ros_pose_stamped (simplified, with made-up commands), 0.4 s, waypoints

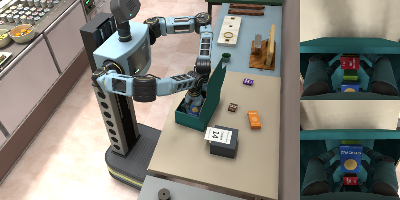R 432 -40 853, 0 0 -100, -100 0 0, 52, tips 19 -31 131, 19 36 131, -19 35 131, -19 -33 131. L 431 93 842, 0 7 -100, 100 -1 0, 38, tips 19 27 131, 19 -27 130, -19 -32 131, -19 32 131. Base. Camera 800 -978 1937, -40 60 -70, 88 47 -10
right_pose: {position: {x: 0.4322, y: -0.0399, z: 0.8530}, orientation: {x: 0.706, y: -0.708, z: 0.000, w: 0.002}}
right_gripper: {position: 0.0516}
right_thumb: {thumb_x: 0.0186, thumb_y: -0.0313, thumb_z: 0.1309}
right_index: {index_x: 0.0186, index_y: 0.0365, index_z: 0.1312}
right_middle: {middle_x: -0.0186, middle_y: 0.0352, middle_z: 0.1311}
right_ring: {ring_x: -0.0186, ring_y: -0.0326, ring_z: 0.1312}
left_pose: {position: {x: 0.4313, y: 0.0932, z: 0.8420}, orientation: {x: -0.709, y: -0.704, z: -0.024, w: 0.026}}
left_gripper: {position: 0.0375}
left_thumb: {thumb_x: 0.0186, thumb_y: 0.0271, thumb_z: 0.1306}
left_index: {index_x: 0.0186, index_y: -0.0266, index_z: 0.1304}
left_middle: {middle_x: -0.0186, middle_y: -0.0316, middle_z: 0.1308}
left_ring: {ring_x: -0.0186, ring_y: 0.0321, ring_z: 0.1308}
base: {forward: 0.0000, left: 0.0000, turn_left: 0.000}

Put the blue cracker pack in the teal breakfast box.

right_pose: {position: {x: 0.4320, y: -0.0400, z: 0.8478}, orientation: {x: 0.707, y: -0.707, z: -0.001, w: 0.000}}
right_gripper: {position: 0.0368}
right_thumb: {thumb_x: 0.0186, thumb_y: -0.0303, thumb_z: 0.1309}
right_index: {index_x: 0.0186, index_y: 0.0345, index_z: 0.1312}
right_middle: {middle_x: -0.0186, middle_y: 0.0332, middle_z: 0.1311}
right_ring: {ring_x: -0.0186, ring_y: -0.0306, ring_z: 0.1312}
left_pose: {position: {x: 0.4310, y: 0.0935, z: 0.8373}, orientation: {x: -0.709, y: -0.704, z: -0.025, w: 0.024}}
left_gripper: {position: 0.0387}
left_thumb: {thumb_x: 0.0186, thumb_y: 0.0273, thumb_z: 0.1304}
left_index: {index_x: 0.0186, index_y: -0.0267, index_z: 0.1302}
left_middle: {middle_x: -0.0186, middle_y: -0.0277, middle_z: 0.1308}
left_ring: {ring_x: -0.0186, ring_y: 0.0271, ring_z: 0.1309}
